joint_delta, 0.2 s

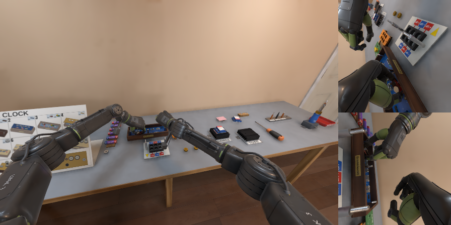R joints 75 -5 -83 52 19 -22 14, 690 176 904, 77 7 -63, 24 89 39, 4, tips 17 33 106, 18 61 108, 7 44 74, -10 40 66, -22 39 59. L joints 74 47 -73 61 100 -57 -70, 638 323 836, 29 16 -94, -36 93 5, 13, tips 15 -27 124, 15 -64 125, 6 -45 63, -10 -43 56, -22 -42 51. Torso joints 343. Base. Camera 112 22 1335, 83 18 -52, 21 -98 0

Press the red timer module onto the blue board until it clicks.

Rt500500500i500500500m500500499r500499499l500500500 L503500495503492497505498t500499500i500499500m500501511r500502510l501503508 B500500500
